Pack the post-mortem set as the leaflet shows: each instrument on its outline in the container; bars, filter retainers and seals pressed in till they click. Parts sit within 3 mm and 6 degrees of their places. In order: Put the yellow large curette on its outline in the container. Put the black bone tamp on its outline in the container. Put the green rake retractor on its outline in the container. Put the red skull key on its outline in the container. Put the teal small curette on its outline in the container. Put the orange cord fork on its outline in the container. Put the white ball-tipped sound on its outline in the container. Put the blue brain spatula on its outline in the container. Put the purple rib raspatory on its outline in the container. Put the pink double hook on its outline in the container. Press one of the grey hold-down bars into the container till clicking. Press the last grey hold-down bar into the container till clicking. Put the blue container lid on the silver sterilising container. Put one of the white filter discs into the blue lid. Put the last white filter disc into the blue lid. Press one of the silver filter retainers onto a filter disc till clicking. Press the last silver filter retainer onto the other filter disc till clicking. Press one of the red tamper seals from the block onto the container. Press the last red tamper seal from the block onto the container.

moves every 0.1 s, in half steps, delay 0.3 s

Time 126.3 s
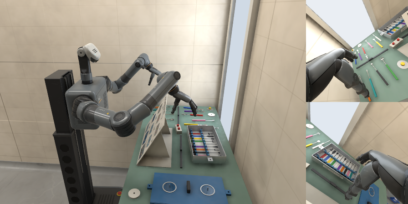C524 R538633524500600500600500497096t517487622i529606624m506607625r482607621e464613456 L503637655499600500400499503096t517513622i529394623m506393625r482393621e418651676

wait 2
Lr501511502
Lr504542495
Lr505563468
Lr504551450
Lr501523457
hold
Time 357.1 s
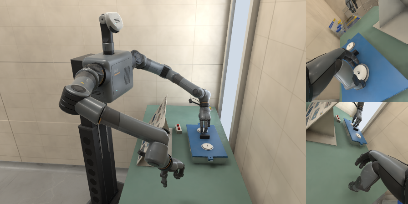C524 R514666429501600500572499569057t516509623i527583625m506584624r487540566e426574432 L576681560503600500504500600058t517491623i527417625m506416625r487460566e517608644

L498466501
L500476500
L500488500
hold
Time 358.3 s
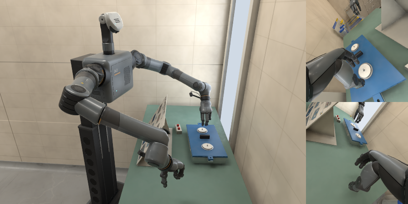C524 R514666429501600500572499569057t516509623i527583625m506584624r487540566e426574432 L581672572503600500492500600047t517486623i526422625m506421625r487460567e515603650

L535512596500442500500t500498500i500501500r500499500
L533512592500442500500t500497500i500502500m500502500r500500498
L532512586500442500500t500499500i500501500m500501500r500500499
L530510583500444500500t500497500i500502500m500502500r500500499
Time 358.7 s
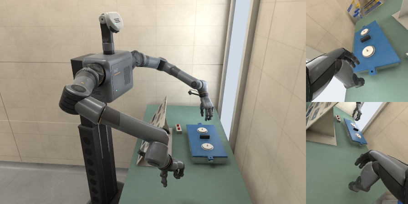C524 R514666430501600500572499569057t516509623i527583625m506584624r487540566e426574432 L588675594501600501453500588045t517484623i526423625m506423625r487459567e508597660

L527510580500446500500t500499500i500500501m500499500r500500502
L528512577500446500500t501500500i500499500m500499500
L529514579500444500500t500501500i500499500r500500501
L530514583500444500500
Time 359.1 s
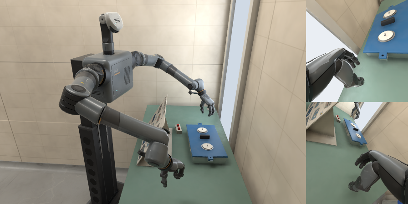C524 R514666430501600500572499569057t516509623i527583625m506584624r487540566e426574432 L594677609501600501424500565041t517482624i526424625m506425625r487459566e503595665

L531514585500442500500
L532516588500440500500
L533516592500440500500
L535518596502440499500
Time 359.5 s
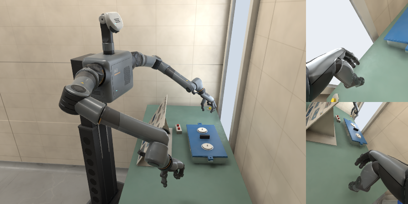C524 R514666430501600500572499569057t516509623i527583625m506584624r487540566e426574432 L600679627500600501404500528043t517483624i526423625m506423625r487459567e499599666

L538520599502442499500
L540522598500446500500e523528469
L536524593500454500500
L533522586502466499500
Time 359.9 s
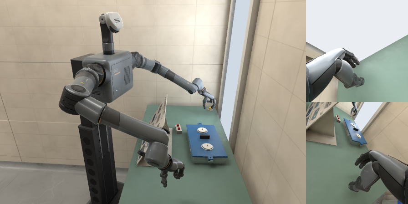C524 R514666430501600500572499569057t516509623i527583625m506584624r487540566e426574432 L608683648500600501401500484043t517483624i526423625m506423625r487459567e499607662

L524520566502482499500
L517518545
L511514526
L506508513
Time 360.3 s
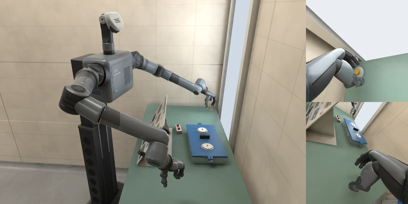C524 R514666430501600500572499569057t516509623i527583625m506584624r487540566e426574432 L615689668499600501409500459043t517483624i526423625m506423625r487459567e506611655

L502504506
L501502504
hold
hold
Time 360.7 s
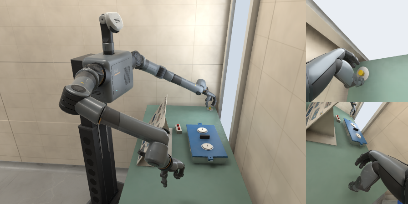C524 R514666430501600500572499569057t516509623i527583625m506584624r487540566e426574432 L616690671499600501409500459043t517483624i526423625m506423625r487459567e509612652

hold
L497512499t500495500i499505500m500505500
L497522499
L500524500t500495500i499506500m500505500
L502518499t500496500i499506500m500505500
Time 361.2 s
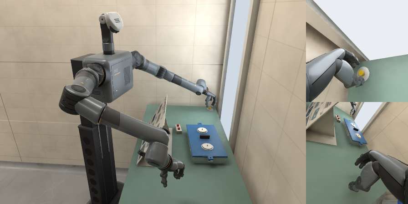C524 R514666430501600500572499569057t516509623i527583625m506584624r487540566e426574432 L616691671499600501409500459043t517483624i526423625m506424625r487459567e509613651

L500512500t500496500i499506500m500505500
Lt500496500i499506500m500505500
L500502500t500496500i499506500m500505500
L500502500t500496500i499506500m500505500
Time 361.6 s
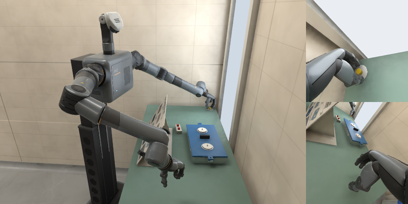C524 R514666430501600500572499569057t516509623i527583625m506584624r487540566e426574432 L616695670499600501409500459029t517477624i525431625m506431625r487459567e510615648

L500500500t500496500i499506500m500505500
Lt500495500i499506500m500505500
Lt500495500m500505500
Lt500499499i500502499m500501499
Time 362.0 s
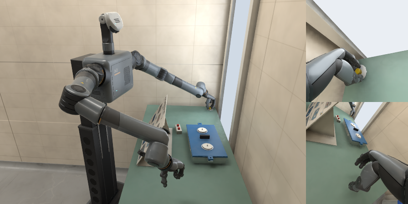C524 R514666430501600500572499569057t516509623i527583625m506584624r487540566e426574432 L616696671499600501409500459018t517472624i525439625m506437625r487459567e510615647

L498496501t501490497i500506498m500504498r500500499
L498490501t502480493i499510496m500508496r500500497
L500480500t503474491i499513495m500511495
L500474500t503476491r500500497
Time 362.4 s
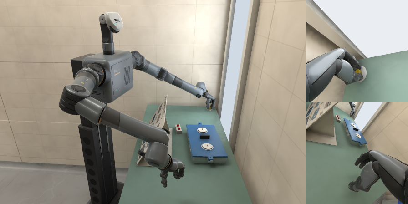C524 R514666430501600500572499569057t516509623i527583625m506584624r487540566e426574432 L616696671499600501409500459012t517470623i524443625m506440624r487459567e510615648

L500474500t503476491i499514494m500513494r500500497
L500478500r500500497
L500488500r500500497
L500496500i499513495r500500497
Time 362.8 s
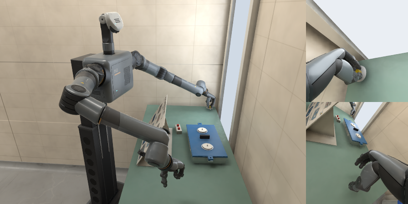C524 R514666430501600500572499569057t516509623i527583625m506584624r487540566e426574432 L616692671499600502409500459009t517467623i524443625m506440624r487459563e509613651

L500498500
Lr500499497
hold
hold
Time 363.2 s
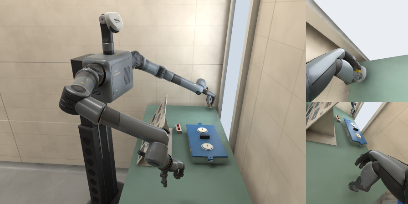C524 R514666430501600500572499569057t516509623i527583625m506584624r487540566e426574432 L616689671499600501409500459009t517467623i524444625m506441624r487459559e508612652

L497480491r500499499
L490462476
L479454450500512500500e471468546
L470454426500528500500
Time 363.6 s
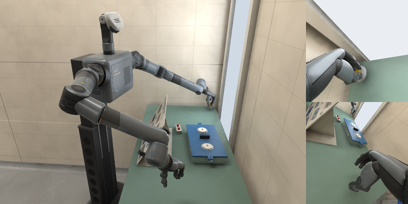C524 R514666430501600500572499569057t516509623i527583625m506584624r487540566e426574432 L616688670499600501409500459008t517467623i524444625m506441624r487458557e507611653

L463458405498540501500
L459466393498546501500
L459474391498552501500
L459478391498556501500
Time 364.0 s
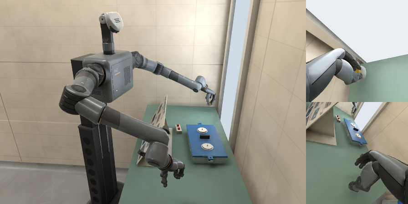C524 R514666430501600500572499569057t516509623i527583625m506584624r487540566e426574432 L611679658500600502404501472008t517467623i524444625m506441624r486458556e500604663

L459482391498558501500
L460486395498558501500
L461490397497558503500
L463492397497558503500
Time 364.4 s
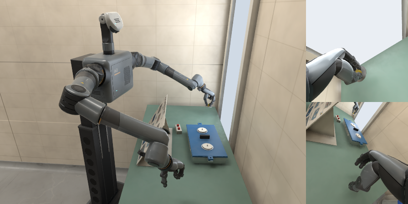C524 R514666430501600500572499569057t516509623i527583625m506584624r487540566e426574432 L602673632501600502401501516008t517467623i524444625m506441624r486458556e497597668

L465492396498558501500
L463494397498558501500
L462496395498558501500
L462498395498556501500
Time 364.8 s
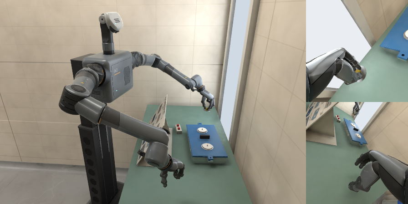C524 R514666430501600500572499569057t516509623i527583625m506584624r487540566e426574432 L593671609500600501417500556008t517467623i524444625m506441624r486458556e501594667

L460500389498554501500
L460504389498550501500
L463506397500542500500e536528456
L467508408500532500500e529524461
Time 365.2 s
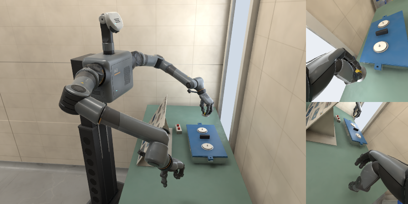C524 R514666430501600500572499569057t516509623i527583625m506584624r487540566e426574432 L585671586500600500447500585008t517467623i524444625m506441624r486458556e507598661

L472510425498518501500
L479510446498506501500
L486508467
L492508482
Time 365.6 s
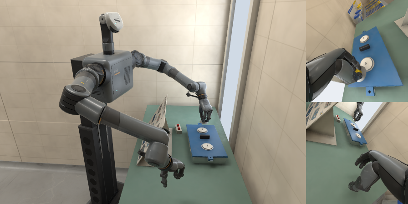C524 R514666429501600500572499569057t516509623i527583625m506584624r487540566e426574432 L578673566499600500470500595008t517467623i524444625m506441624r486458556e513604652

L497506491
hold
hold
hold
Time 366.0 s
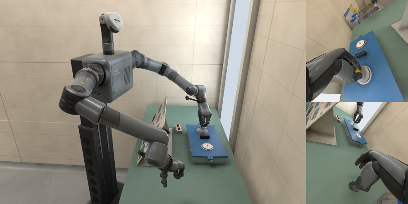C524 R514666430501600500572499569057t516509623i527583625m506584624r487540566e426574432 L576675560499600500470500595008t517467623i524444625m506441624r486458556e514606650

L497504499502500499500
L495508498504500499500
hold
L500504500
hold
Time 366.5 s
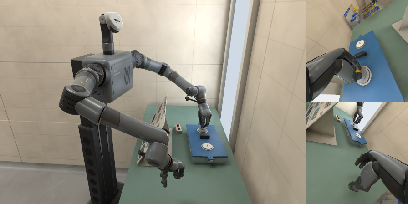C524 R514666430501600500572499569057t516509623i527583625m506584624r487540566e426574432 L576675560499600501470499595008t517467623i524444625m506441624r486458556e514607649

hold
L498500501
hold
L500500500
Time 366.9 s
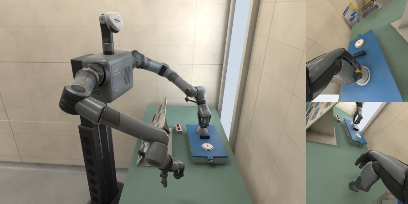C524 R514666430501600500572499569057t516509623i527583625m506584624r487540566e426574432 L575676560500600502470498595008t517467623i524444625m506441624r486458556e514607649

hold
L500500500501500502500
L501502502
L501504502503500501500
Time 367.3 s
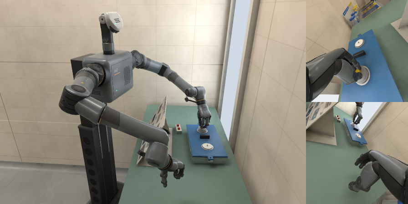C524 R514666430501600500572499569057t516509623i527583625m506584624r487540566e426574432 L575676560500600502470498595008t517467623i524444625m506441624r486458556e514607649

L501506502
L500508500
L500508500
L500510500
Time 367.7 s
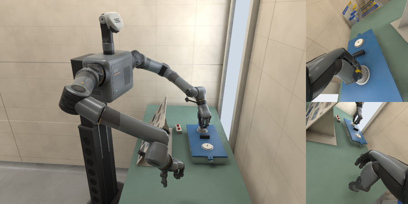C524 R514666430501600500572499569057t516509623i527583625m506584624r487540566e426574432 L575677560499600503470497595008t517467623i524444625m506441624r486458556e514607649

L499510503
L499510503
R500498500
hold
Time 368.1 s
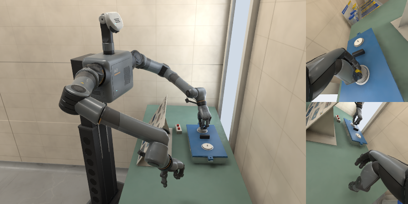C524 R514666429501600500572499569057t516509623i527583625m506584624r487540566e426574432 L576679560499600503470497595008t517467623i524444625m506440624r486458556e514608648

hold
hold
L498508501
L498514501
L498520501
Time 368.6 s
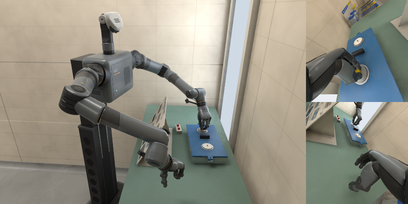C524 R514666429501600500572499569057t516509623i527583625m506584624r487540566e426574432 L576679560499600503470497595008t517467623i524444625m506440624r486458556e514608648

L499526503
L499528503
L499528503
L498528505501500504500
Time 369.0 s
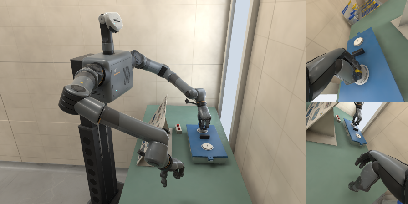C524 R514666430501600500572499569057t516509623i527583625m506584624r487540566e426574432 L576680560500600502470498595008t517468623i524445624m506441624r486458556e514609647

L498526505
L498516505
L498506505
L499500503
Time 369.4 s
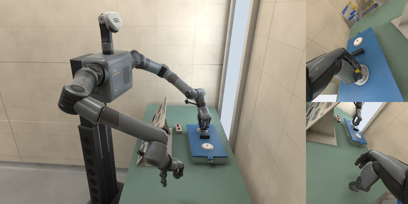C524 R514666430501600500572499569057t516509623i527583625m506584624r487540566e426574432 L576680560500600502470498595008t517468623i524445624m506441624r486458556e514609647

L499496503
L497494503
hold
hold
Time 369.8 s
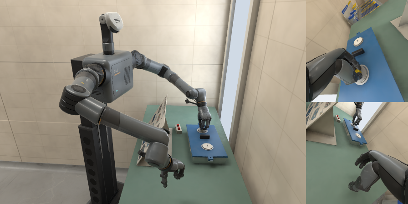C524 R514666429501600500572499569057t516509623i527583625m506584624r487540566e426574432 L576680560498600503470497595008t517468623i524445624m506440624r486458556e514609648

L498494501t502482494i499510496m500510496
Lt501494499i500503499m500503499
Lt500501500i500499500m500499500
Lt500501500i500499500m500499500
L498494501t500502500i500499500m500499500
L498488501i500499499m500498499
L498476501t500505500i501493499m500495499r500501502
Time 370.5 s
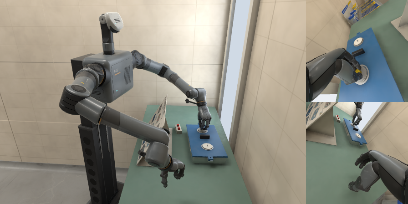C524 R514666429501600500572499569057t516509623i527583625m506584624r487540566e426574432 L576679560498600503470497595013t517469623i524442625m506438625r486458556e514608648

L500464500t500509500i501487500m500490499r500501505
L501462502t500507500m500492500r500501505
L500466500m500496500r500501506
L500478500r500501505
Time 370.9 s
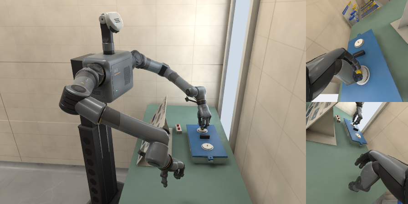C524 R514666429501600500572499569057t516509623i527583625m506584624r487540566e426574432 L575674560498600503470497595023t517474623i525436624m506432624r487459558e514606649

L500486500r500501504
L500494500
Lr500500501
Lr500500501
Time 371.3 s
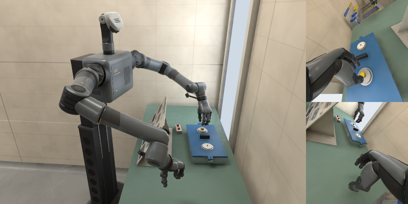C524 R514666429501600500572499569057t516509623i527583625m506584624r487540566e426574432 L575669560498600503470497595033t517478623i526429625m506428624r487460566e515604650

hold
L499500504t500503500i500497500m500497500
L495502523500498500500t500505500i501495500m500495500
L490506546500494500500
L482510572500488500500
L473512594500480500500i500499500
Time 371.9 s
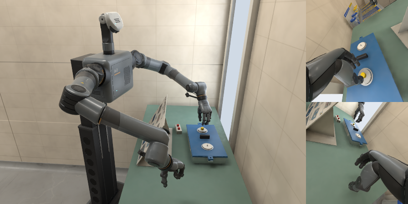C524 R514666429501600500572499569057t516509623i527583625m506584624r487540566e426574432 L575669562498600503469497595038t516480623i526426625m506426624r487460567e514603652

L463514601500472500500
L456518600500466500500
L450518589500464500500
L445518576500466500500
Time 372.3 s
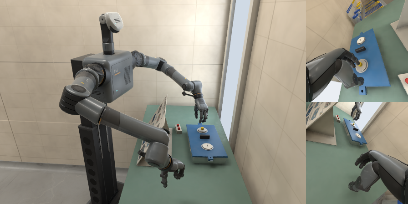C524 R514666429501600500572499569057t516509623i527583625m506584624r487540566e426574432 L570671581499600502456497590042t516483623i526424625m506423624r487460567e503595664

L441518562500468500500
L438520553500468500500
L428520548500464500500
L418522545499462498500
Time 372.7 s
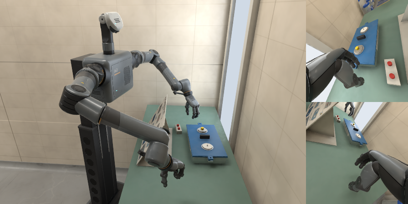C524 R514666429501600500572499569057t516509623i527583625m506584624r487540566e426574432 L558675598499600502434498575043t516483623i526424625m506423624r487460567e490584674

L410524539501460497500
L403524531501460497500
L397526520501462497500
L396526510502466499500e350548462
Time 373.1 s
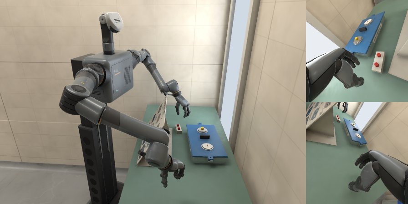C524 R514666430501600500572499569057t516509623i527583625m506584624r487540566e426574432 L540680607499600501417499555043t516483623i526424625m506423624r487460567e466592679

L405526501502472499500e373532455
L416526495502478499500
L434524493500488500500
L451520493
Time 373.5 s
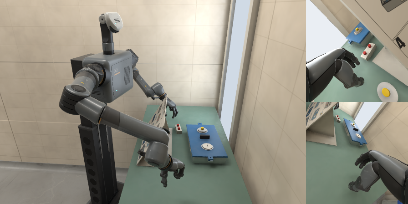C524 R514666429501600500572499569057t516509623i527583625m506584624r487540566e426574432 L518685610500600502405500532043t516483623i526424625m506423624r487460567e433603672

L469518496
L484514497
L493508498
L497504499
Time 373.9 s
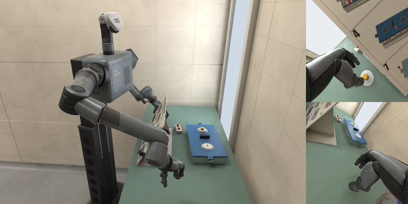C524 R514666429501600500572499569057t516509623i527583625m506584624r487540566e426574432 L506690608500600502404500527043t516483623i526424625m506423624r487460567e420604665

L498502501
hold
hold
hold
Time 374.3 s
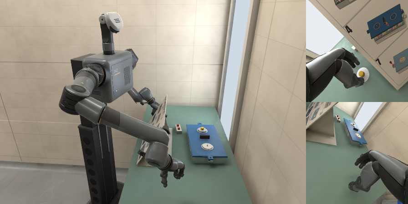C524 R514666429501600500572499569057t516509623i527583625m506584624r487540566e426574432 L505691608500600502404500527043t516483623i526424625m506423624r487460567e419604664

L499510503t500495500i500505500m500505500
L495522504
L496524501t500495500i499505500
L497518499t500496500i499505500m500505500
L500510500502500499500t500496500i499505500
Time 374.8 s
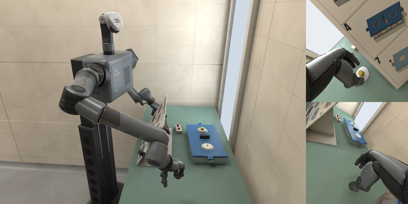C524 R514666429501600500572499569057t516509623i527583625m506584624r487540566e426574432 L505693609500600502404500527036t516480623i526427625m506427624r487460567e418605664

Li499506500m500505500
L500502500t500496500i499506500m500505500
L500502500t500496500i499506500m500505500
Lt500496500i499506500m500505500
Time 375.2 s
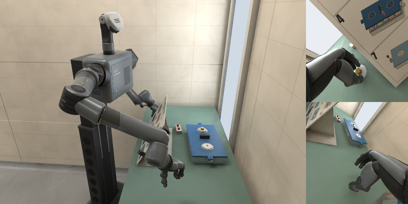C524 R514666429501600500572499569057t516509623i527583625m506584624r487540566e426574432 L505696609500600503404500527025t517475623i525435625m506433624r487460567e418607662

Lt500496500i499506500m500505500
Lt500496500m500505500
Lt500495500m500505500
L500496500t501495499i500504499m500502499
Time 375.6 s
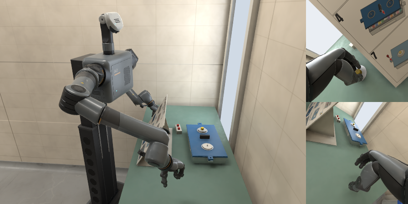C524 R514666429501600500572499569057t516509623i527583625m506584624r487540566e426574432 L505696609500600503404500527015t517471624i525441625m506438624r487460567e418607662

L500490500t502485495i499508497m500505497r500500498
L500482500t503476491i499512495m500510495r500500497
L500474500t503476490i499513494m500511494
L500474500t502476491i499514495m500513494r500500497
